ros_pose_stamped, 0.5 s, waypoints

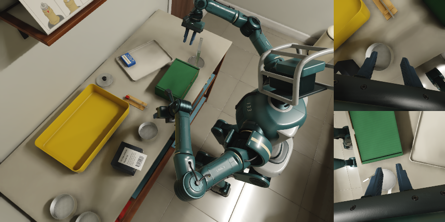R 563 -200 205, -3 36 -93, 100 6 -1, 28. L 444 248 145, 46 -1 -89, -67 -66 -34, 50. Base. Camera 199 660 1071, 22 -43 -88, -84 -54 5
right_pose: {position: {x: 0.5628, y: -0.1998, z: 0.2054}, orientation: {x: -0.676, y: -0.714, z: -0.124, w: 0.136}}
right_gripper: {position: 0.0280}
left_pose: {position: {x: 0.4442, y: 0.2481, z: 0.1448}, orientation: {x: -0.885, y: 0.400, z: -0.218, w: 0.092}}
left_gripper: {position: 0.0499}
base: {forward: 0.0000, left: 0.0000, turn_left: 0.000}

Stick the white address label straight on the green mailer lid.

right_pose: {position: {x: 0.5627, y: -0.1995, z: 0.2056}, orientation: {x: -0.676, y: -0.715, z: -0.124, w: 0.131}}
left_pose: {position: {x: 0.3831, y: 0.4311, z: 0.1281}, orientation: {x: -0.731, y: 0.556, z: -0.265, w: 0.294}}
base: {forward: 0.0001, left: 0.0000, turn_left: 0.000}
